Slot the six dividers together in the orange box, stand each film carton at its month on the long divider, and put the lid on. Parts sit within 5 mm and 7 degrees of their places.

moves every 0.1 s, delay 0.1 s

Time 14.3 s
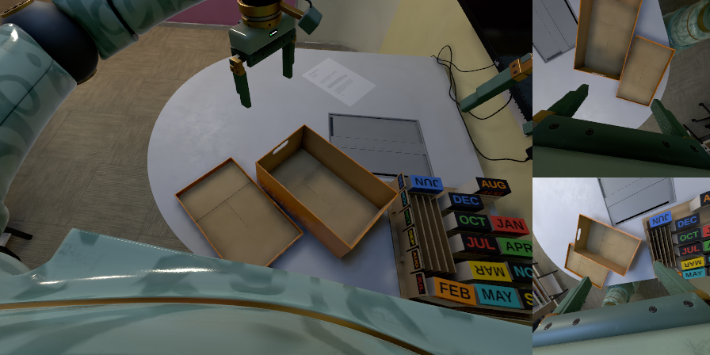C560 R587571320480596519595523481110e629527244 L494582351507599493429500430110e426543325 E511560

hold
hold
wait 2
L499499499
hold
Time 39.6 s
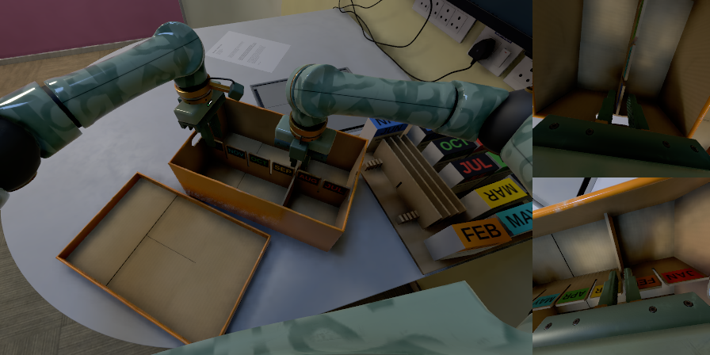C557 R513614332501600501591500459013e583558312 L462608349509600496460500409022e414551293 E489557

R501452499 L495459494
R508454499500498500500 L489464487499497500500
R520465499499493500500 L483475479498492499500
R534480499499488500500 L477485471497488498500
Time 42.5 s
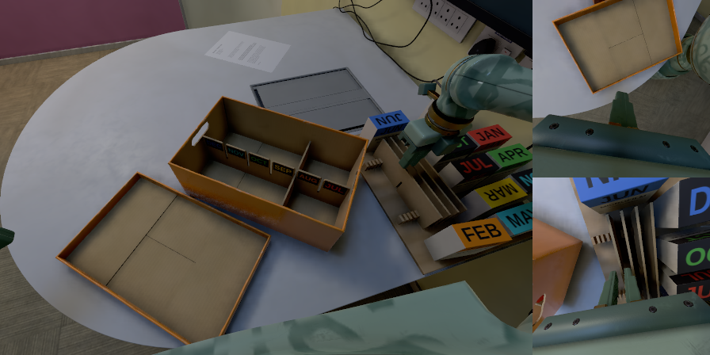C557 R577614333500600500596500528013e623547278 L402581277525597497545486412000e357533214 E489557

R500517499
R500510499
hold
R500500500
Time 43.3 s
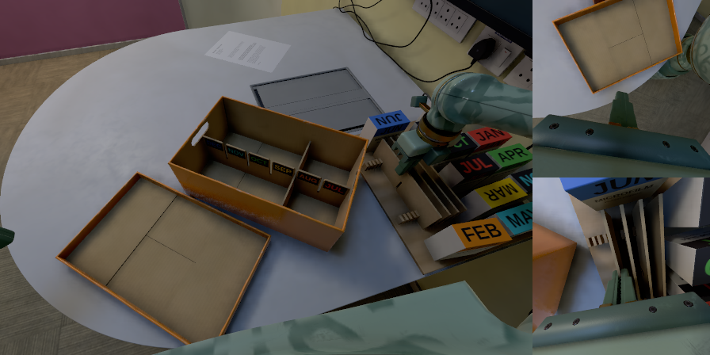C557 R577619332500600499596500528003e622548278 L402581277525597497545486412000e357533214 E489557

hold
hold
R500492500
R500483500
R500471499
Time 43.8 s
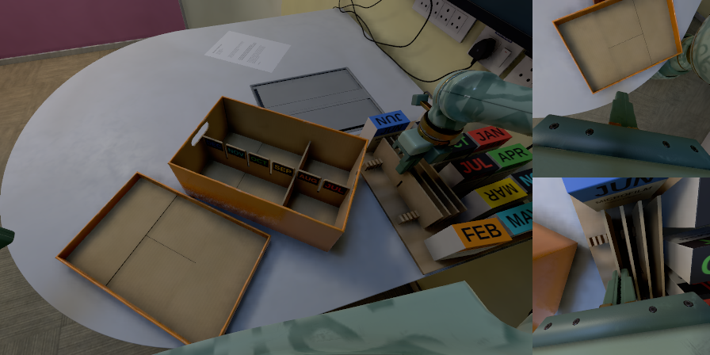C557 R577616333500600500596500528003e622547278 L402581277525597497545486412000e357533214 E489557

R500461499
R500452499
R500447499
R495446499499501500500
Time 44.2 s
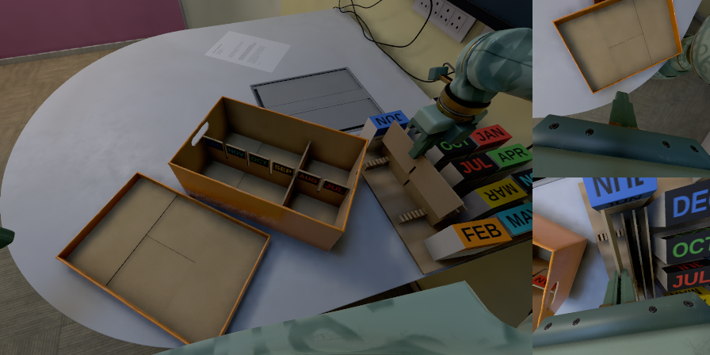C557 R576597332500600500596500528003e624542277 L402581277525597497545486412000e357533214 E489557

R486451498499502500500
R470468496500507500500
R455486494500511500500
R446497493500513500500
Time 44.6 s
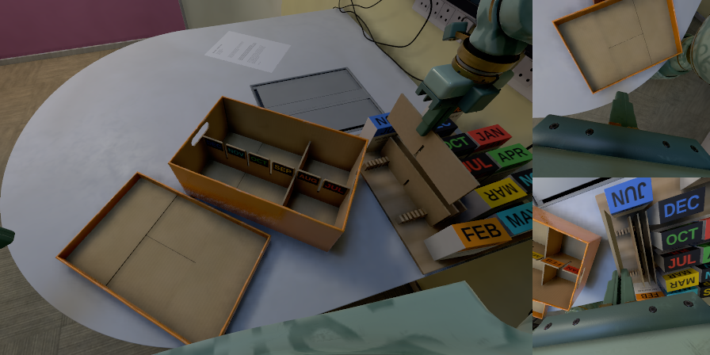C557 R568583331500600500598500521003e622540282 L402581277525597497545486412000e357533214 E489557

R444501493500513500500
R444502492500513501500
R445502492500513501500
R450502493500512501500
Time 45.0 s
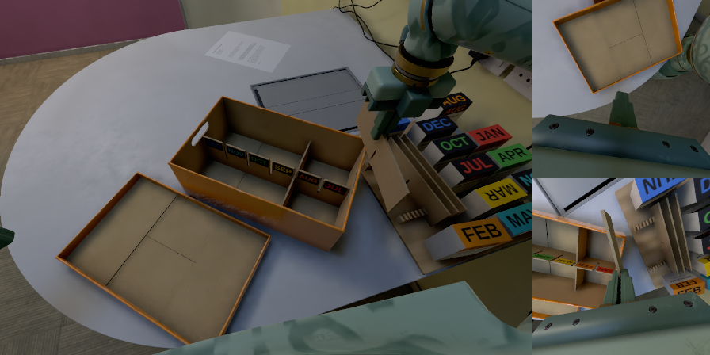C557 R541584328501600500600499500003e607542300 L402581277525597497545486412000e357533214 E489557

R456502494500510501500
R467501496501507501500
R479500497501505501500
R490500498
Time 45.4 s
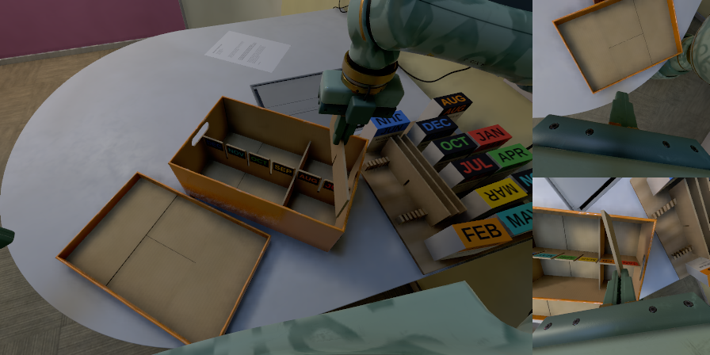C557 R527584326501600501599499489003e596541308 L402581277525597497545486412000e357533214 E489557

hold
hold
hold
hold
R500506499
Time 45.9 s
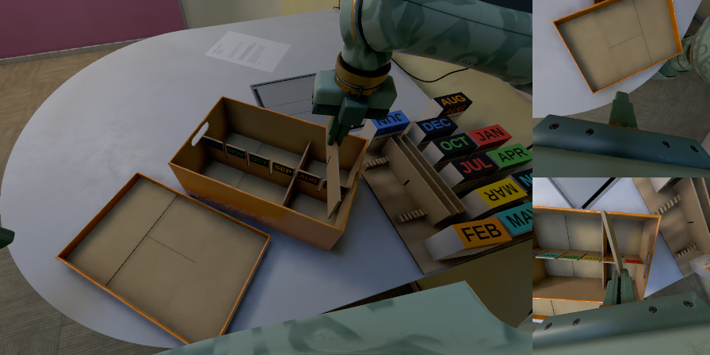C557 R526584326500600501599500488003e596541309 L402581277525597497545486412000e357533214 E489557

R500512499499501499500
R500515500499503499500
R501513500500507500500
R502511499500512500500
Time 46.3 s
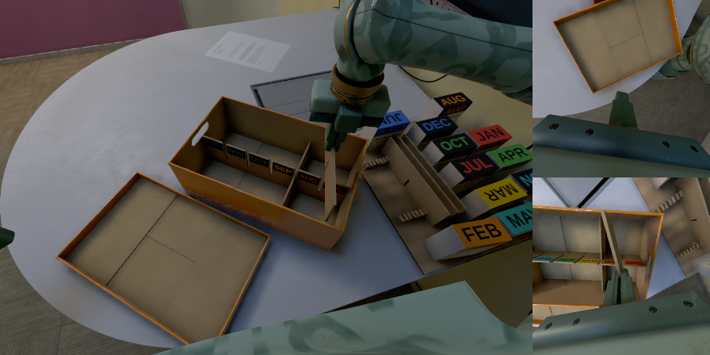C557 R526590326501600500599499483003e596544309 L402581277525597497545486412000e357533214 E489557

R503509499500516500500
R503508499500516500500
R502509499500513500500e503507497
R501512499500508500500
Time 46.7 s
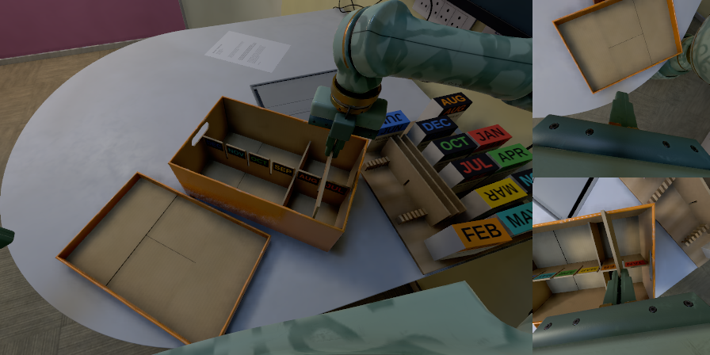C557 R527594326501600500593499462003e597545308 L402581277525597497545486412000e357533214 E489557

R501515500500504500500
R501518500
R500519499
R500520499
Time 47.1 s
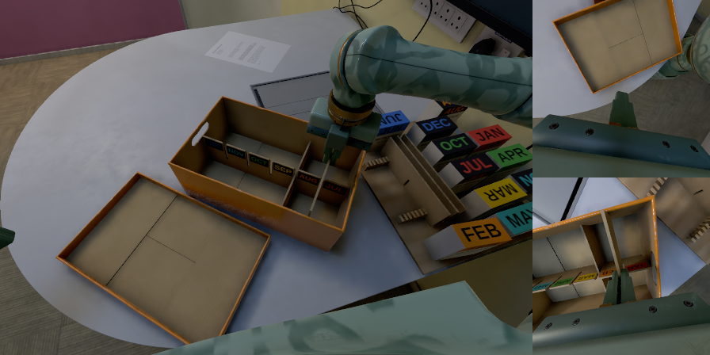C557 R527602326501600500591499459003e597550307 L402581277525597497545486412000e357533214 E489557

R500520500
R500522500
R500524500
R500524500
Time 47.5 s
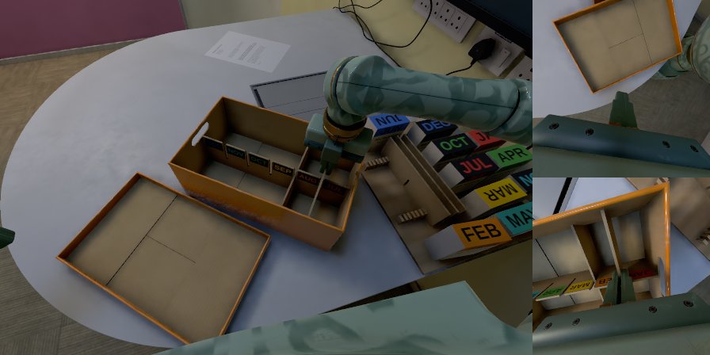C557 R527611326502600500591499459003e596556305 L402581277525597497545486412000e357533214 E489557

R500522500
R500517500
R500512499
R501506499
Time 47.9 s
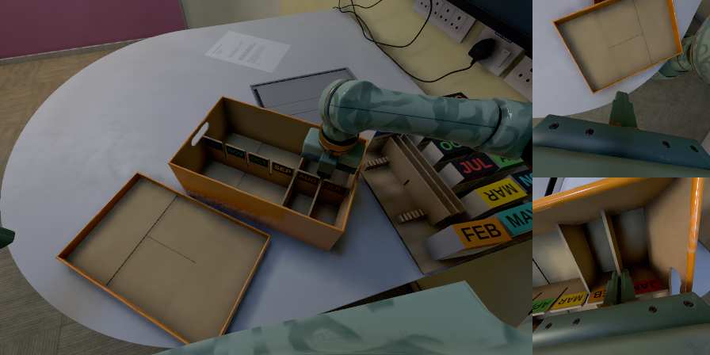C557 R527619326501600500591499459003e596560304 L402581277525597497545486412000e357533214 E489557

hold
hold
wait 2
R500500500500500500510
hold
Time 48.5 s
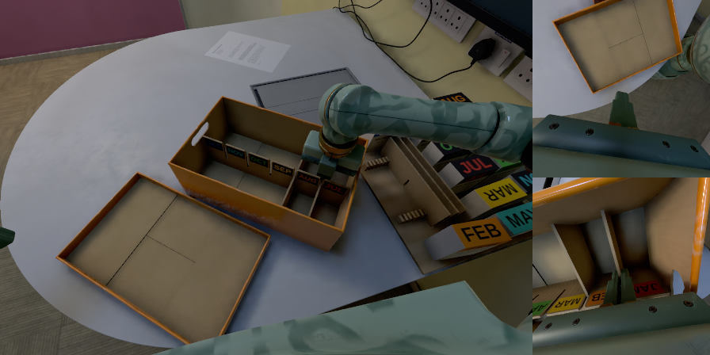C557 R528620326501600500591499459003e596560304 L402581277525597497545486412000e357533214 E489557

hold
hold
R500495500
R500489500
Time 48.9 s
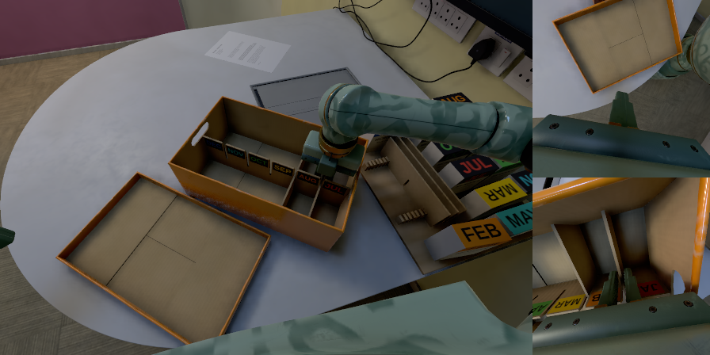C557 R527619326501600500591499459013e596560304 L402581277525597497545486412000e357533214 E489557

R500480500
R500471499
R500461499
R501453499e502475506
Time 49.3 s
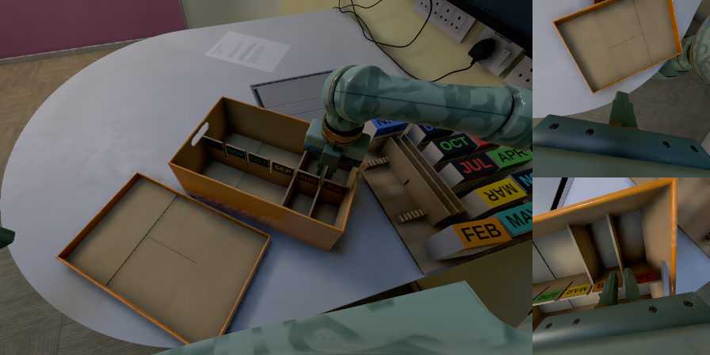C557 R527607326501600500591499459013e597553306 L402581277525597497545486412000e357533214 E489557

R507455500500498500500
R517465502500494500500
R528479504499489500500
R538492506499484500500
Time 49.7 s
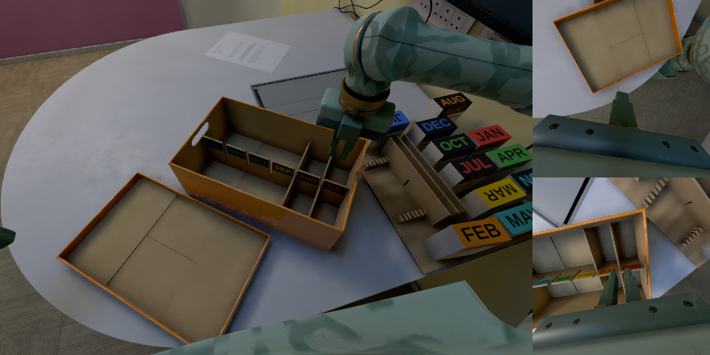C557 R532593327501600501594499465013e600546306 L402581278525597497545486412000e357533214 E489557

R544500506500482500500
R546503506500481500500
R546503506500481499500
R546504507500481499500
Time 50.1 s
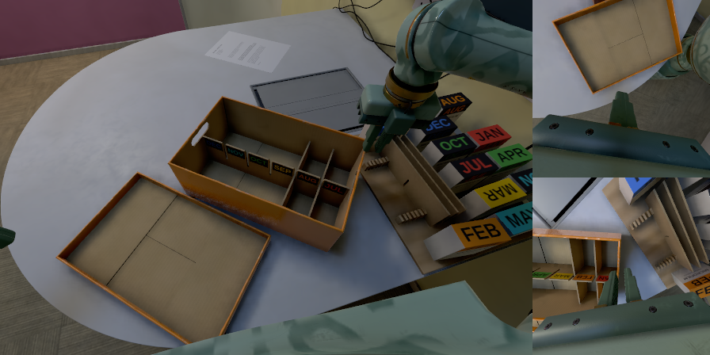C557 R553593330500600500600500494013e614545292 L402581278525597497545486412000e357533214 E489557

R544504507500481500500
R541505506500481500500
R537509505500483499500
R535517505500487499500
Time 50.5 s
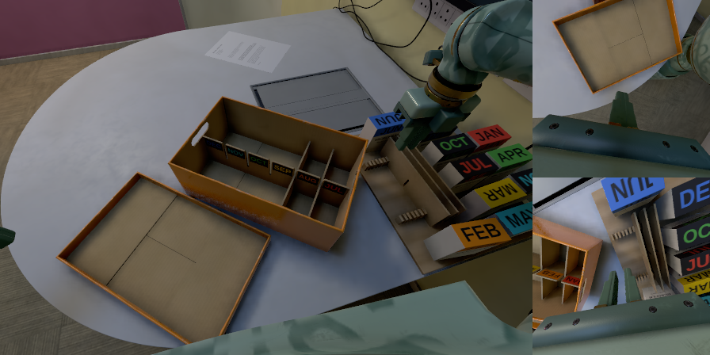C557 R570596332500600499598500520013e621543281 L402581278525597497545486412000e357533214 E489557

R530526505500492500500
R523533504
R516531502
R509523501
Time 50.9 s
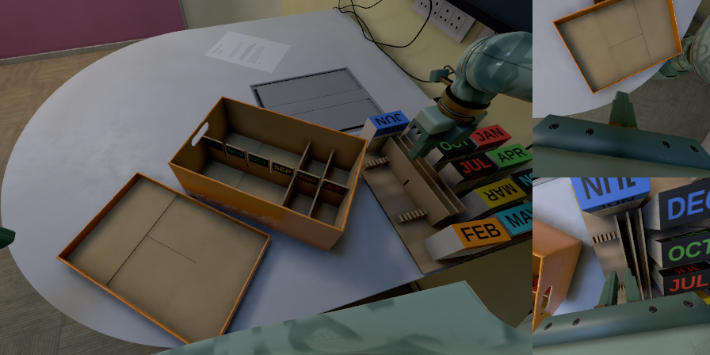C557 R580609334500600498596500527013e624544277 L402581277525597497545486412000e357533214 E489557

R504513500
R501506500
hold
hold
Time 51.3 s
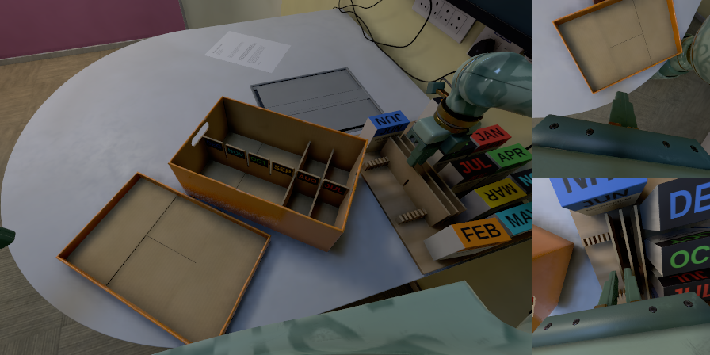C557 R582612334500600499596500527013e624545277 L402581278525597497545486412000e357533214 E489557

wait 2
R500506500501499500500
R500513499
R500517499
R500516500
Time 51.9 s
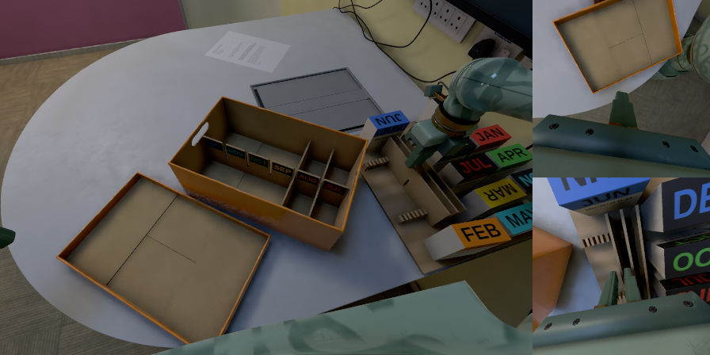C557 R582616334500600500596500528013e623546277 L402581278525597497545486412000e357533214 E489557

R500510500
hold
hold
R500499499500499500487
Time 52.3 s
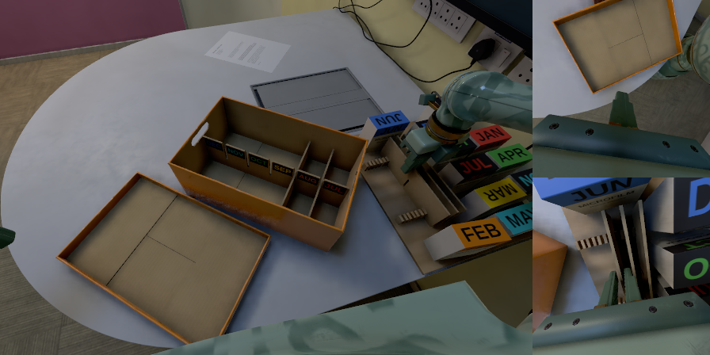C557 R582620334500600500596500528013e623547277 L402581278525597497545486412000e357533214 E489557

hold
hold
hold
hold
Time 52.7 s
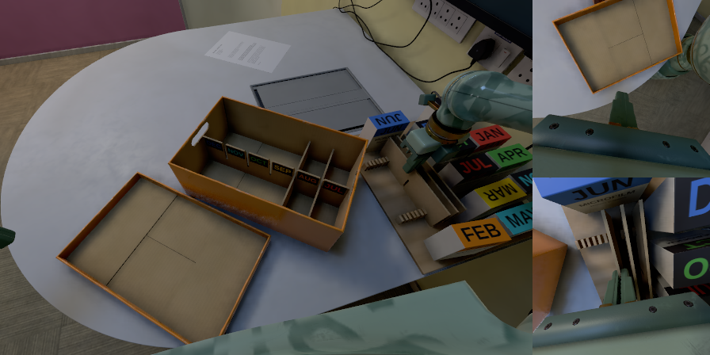C557 R582619334500600500596500529003e623547277 L402581278525597497545486412000e357533214 E489557

hold
R499492500
R499483500
R500470500
R500459499
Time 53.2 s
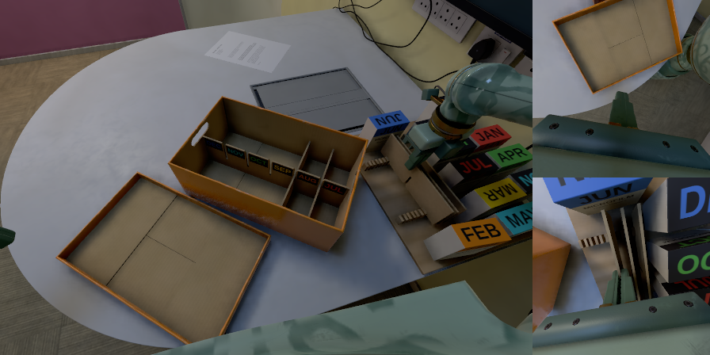C557 R581613334500600500596500529003e624545276 L402581277525597497545486412000e357533214 E489557

R500449499
R499446499
R493447501
R483452502500501500500
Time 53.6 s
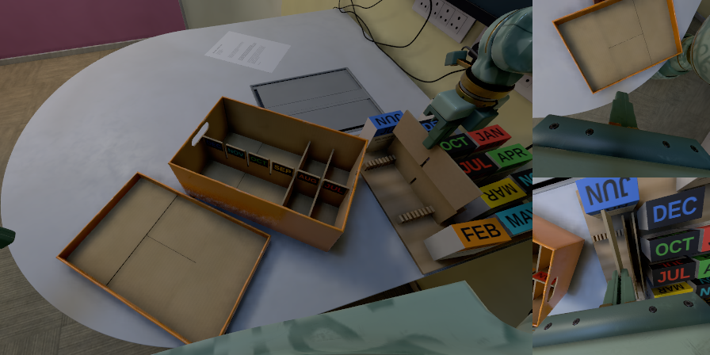C557 R581594334500600500596500529003e625540276 L402581278525597497545486412000e357533214 E489557

R467469505500504500500
R452487507499506500500
R444498509499507500500
R443500509500506500500
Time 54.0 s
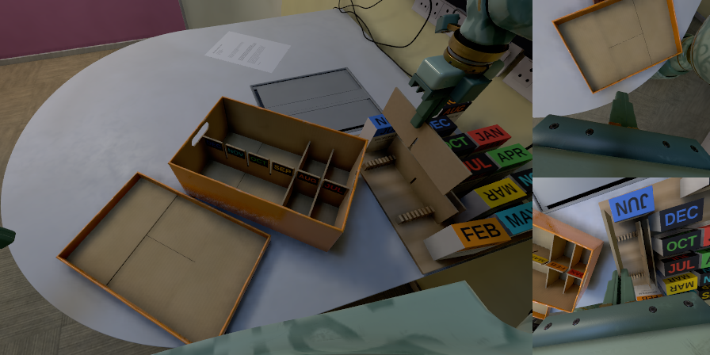C557 R562583337500600500598500522003e616542290 L402581277525597497545486412000e357533214 E489557

R444501508500506500500
R444501507500506501500
R444501508501506501500
R443501508501506501500
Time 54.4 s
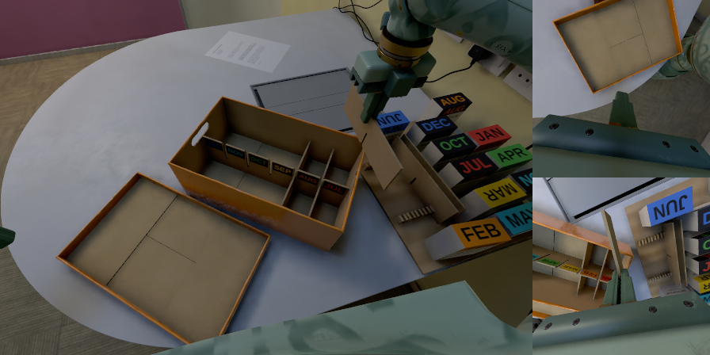C557 R539583341501600500599499513003e600543306 L402581278525597497545486412000e357533214 E489557

R443501508500506501500e455502528
R444501508500505501500e452502525
R444501509500505501500e451501521
R444501508501506501500e449499518
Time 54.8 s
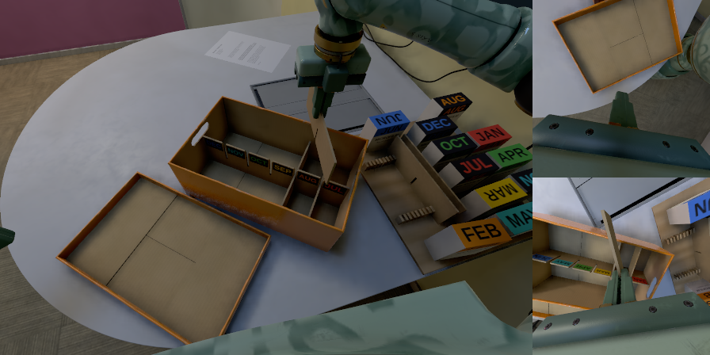C557 R515584344501600499600499505003e580543316 L402581277525597497545486412000e357533214 E489557

R444501508501506501500e448499514
R444501508501506500500e446499510
R444501509500506501500
R444501509501506501500
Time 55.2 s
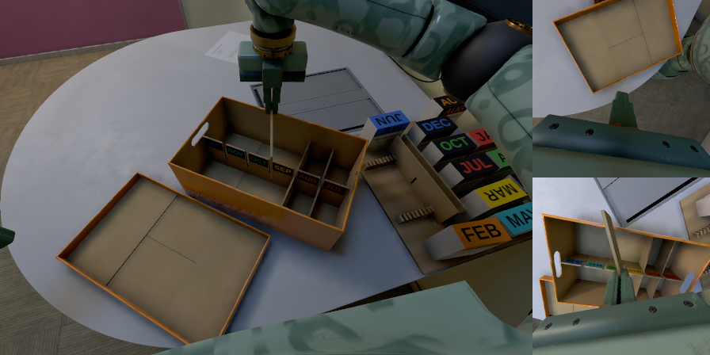C557 R491584348501600499600499496003e557541321 L402581277525597497545486412000e357533214 E489557

R448501508501505501500
R455501507501504501500
R466501505501503501500
R478501504501503501500
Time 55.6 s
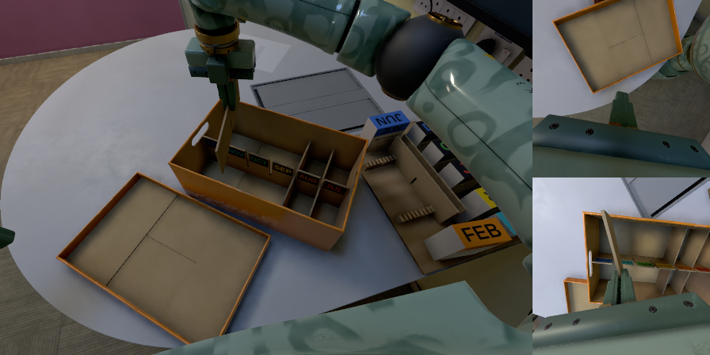C557 R472585350501600500599499490003e536540319 L402581277525597497545486412000e357533214 E489557

R490500503
R497500501
hold
hold
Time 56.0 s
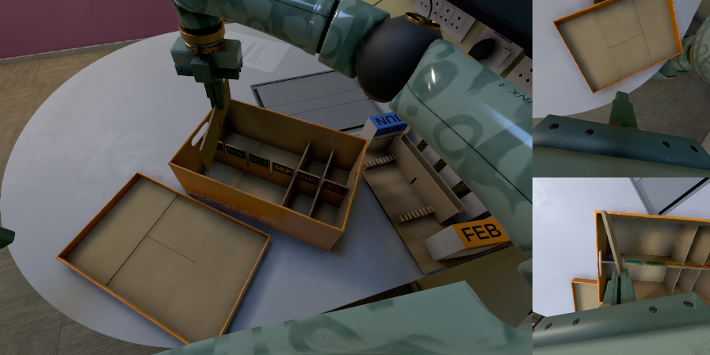C557 R469585351501600501599499488003e533539319 L402581277525597497545486412000e357533214 E489557

R501499500
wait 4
Re500492501
Re501485502
Re502481502
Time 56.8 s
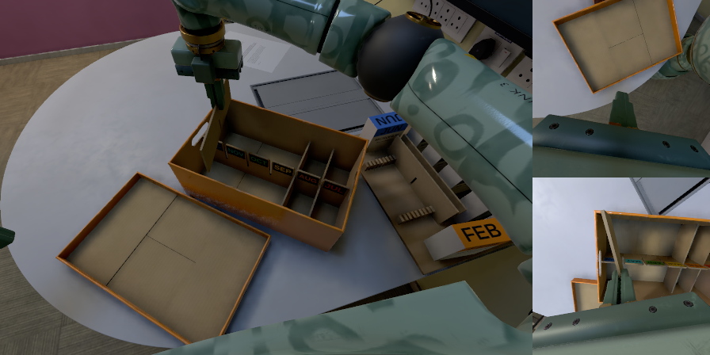C557 R469585351501600501599499488003e534536319 L402581277525597497545486412000e357533214 E489557

R500500499e501484501
Re500491500
hold
hold
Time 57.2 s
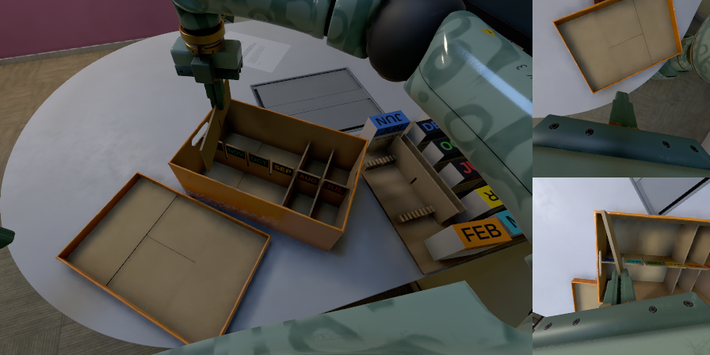C557 R469585351501600501599499488003e534532319 L402581277525597497545486412000e357533214 E489557

hold
hold
R501506500
R501512500500500499500
R502514500500503499500
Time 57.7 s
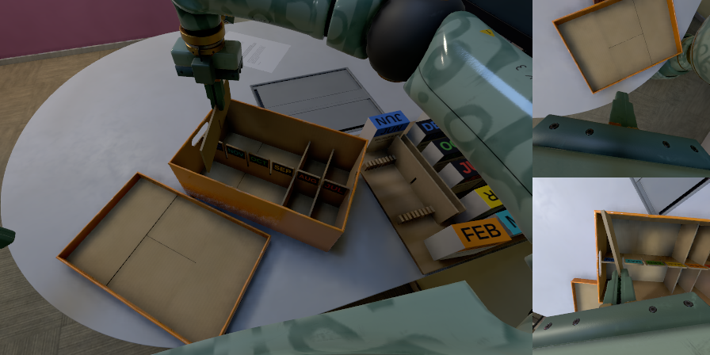C557 R469587351501600501599499488003e534534319 L402581278525597497545486412000e357533214 E489557

R502511500500508500500
R502510499500513500500
R503509498500516500500
R503508498500515500500
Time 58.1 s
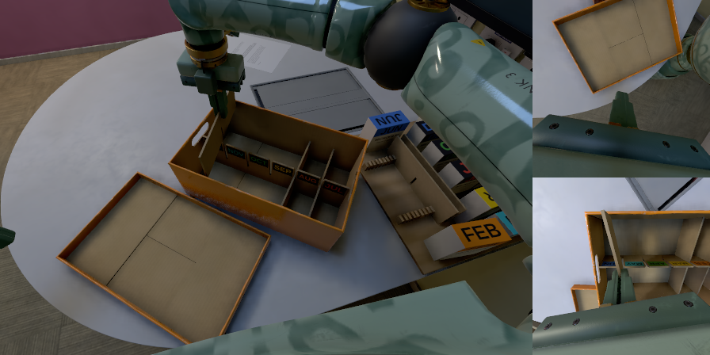C557 R470592351502600500597499474003e535536319 L402581278525597497545486412000e357533214 E489557

R503508499500513500500
R502512500500508500500
R501516500
R500518499
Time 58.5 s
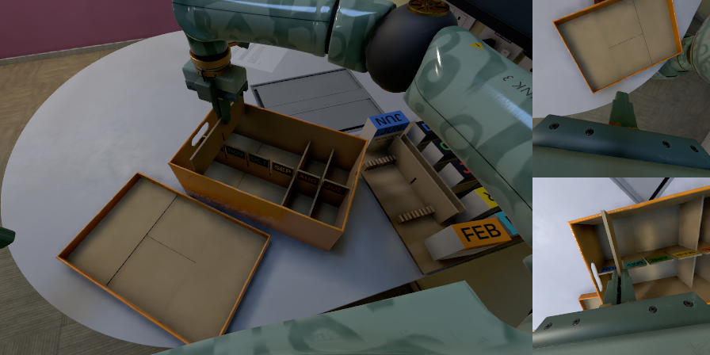C557 R471597351502600500591499459003e535538319 L402581278525597497545486412000e357533214 E489557

R500519499
R500519500
R500520500
R500522500
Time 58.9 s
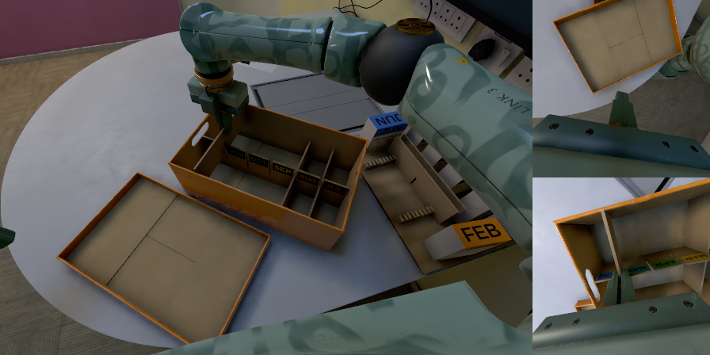C557 R471605351502600500591498460003e534543319 L402581277525597497545486412000e357533214 E489557

R501524500
R500523500
R500522499
R500517499
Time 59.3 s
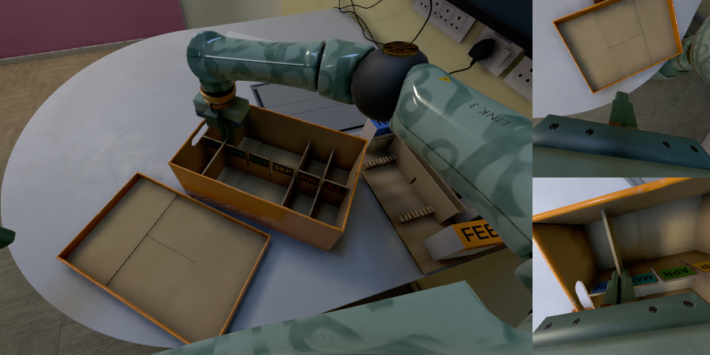C557 R471615351502600500592499460003e533549317 L402581277525597497545486412000e357533214 E489557

R500512500
R500506500
hold
hold
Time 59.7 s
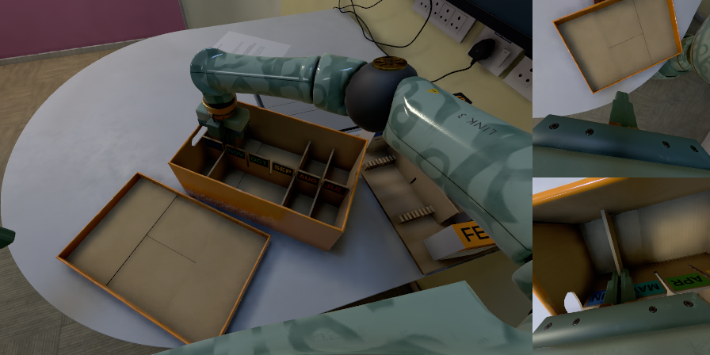C557 R471619351502600501592499460003e532551317 L402581278525597497545486412000e357533214 E489557

R501500500
hold
hold
R501500499500501500510
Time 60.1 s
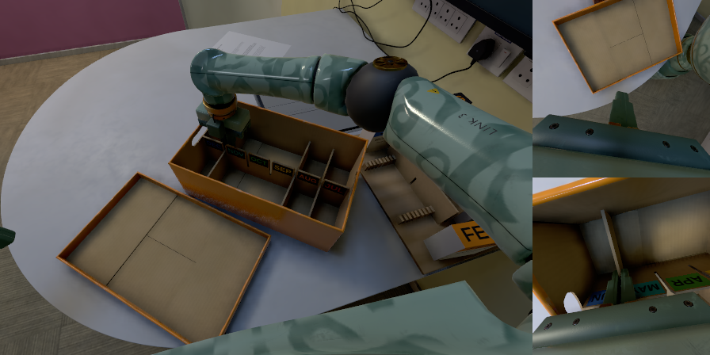C557 R471619351502600501592499460003e533551317 L402581278525597497545486412000e357533214 E489557

hold
R500500500
hold
R500496499
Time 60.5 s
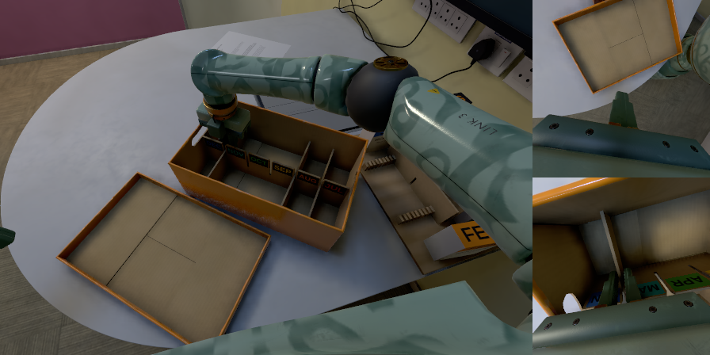C557 R471620351502600501591499459013e533551317 L402581277525597497545486412000e357533214 E489557

R500489499
R500479500
R500469500
R501459500
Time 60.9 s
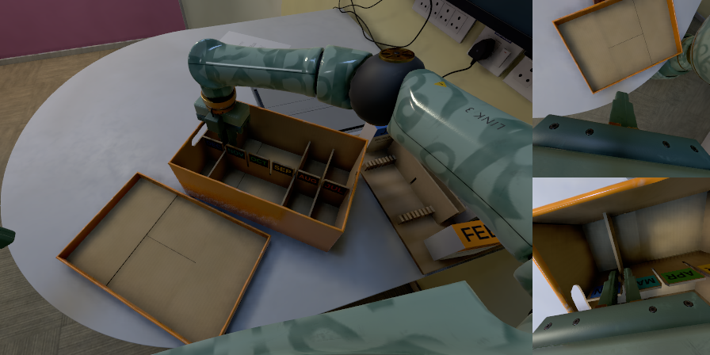C557 R471612351502600501591499459013e534546318 L402581277525597497545486412000e357533214 E489557

R501451499
R511454498499498500500
R527465496499495500500
R542480494500492500500
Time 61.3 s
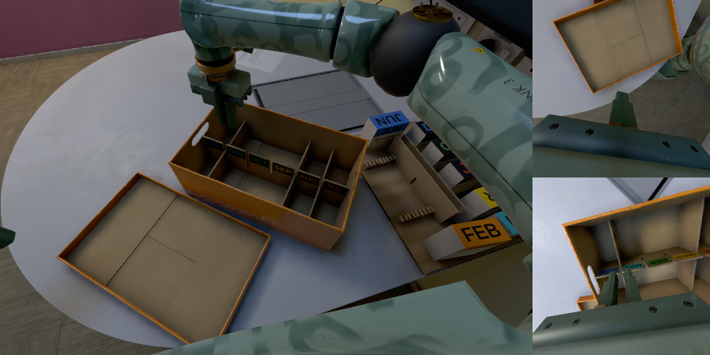C557 R476594351501600501592499462013e542536321 L402581278525597497545486412000e357533214 E489557

R550493493500490500500
R554500492499490500500
R556502492499490500500
R556503492499490499500
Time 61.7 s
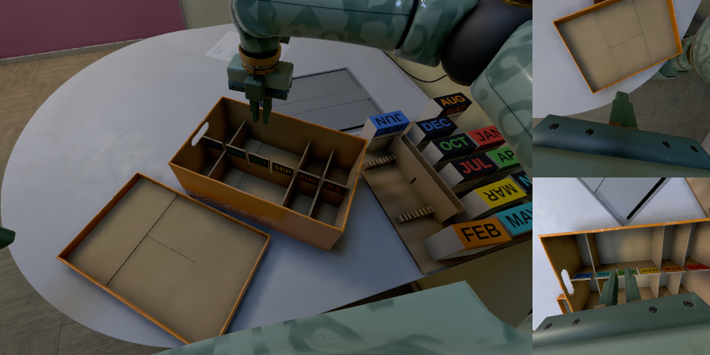C557 R498592348500600501597500476013e565536321 L402581277525597497545486412000e357533214 E489557

R556503492499490499500
R555503492499490500500
R555503492500490500500
R556503492500490499500
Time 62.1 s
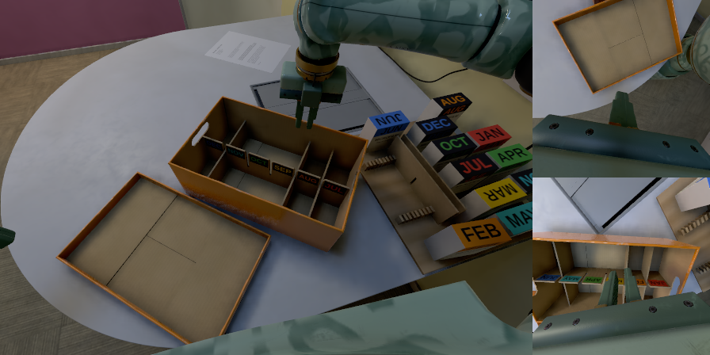C557 R520593345500600501599500490013e587537314 L402581277525597497545486412000e357533214 E489557

R556503492499490499500
R556502492499490500500
R556502492500490500500
R555503492500490499500
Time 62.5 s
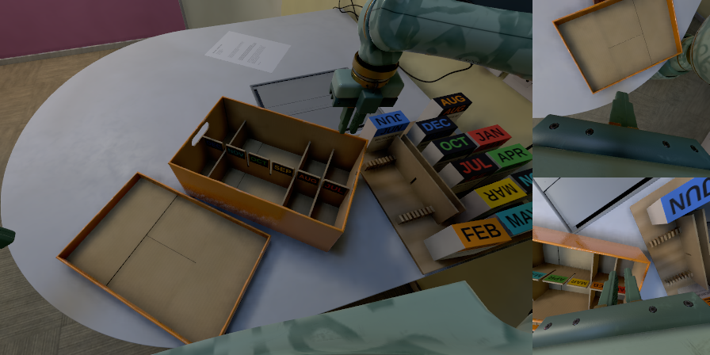C557 R544594341500600501600500505013e605538302 L402581277525597497545486412000e357533214 E489557

R554502493500490499500
R555502493499490499500
R555502492499489500500
R552508492500490500500
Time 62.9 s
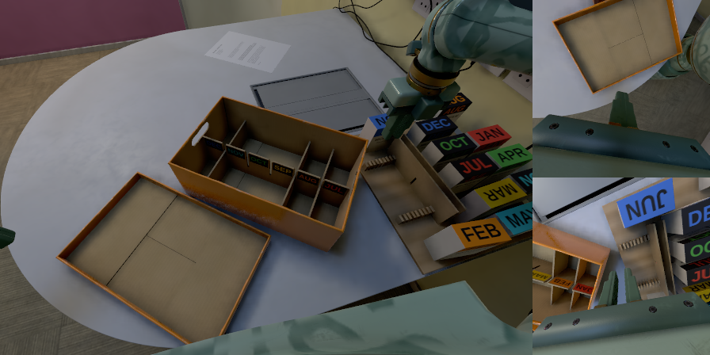C557 R567595338500600500598500520013e618538287 L402581277525597497545486412000e357533214 E489557

R548516493500492499500
R539525495500494499500
R528533497
R518532498
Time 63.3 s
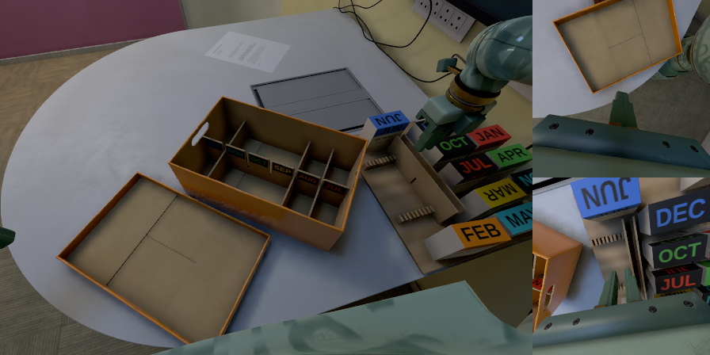C557 R584605336500600500596500529013e624539277 L402581278525597497545486412000e357533214 E489557

R510524499
R505514499
R501506499
hold
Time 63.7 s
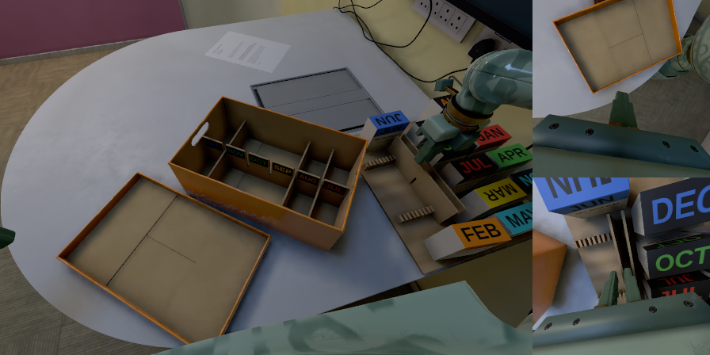C557 R587612336500600500596500528013e624540276 L402581277525597497545486412000e357533214 E489557

hold
hold
R500499500
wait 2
R500507500
R501514500499501500500
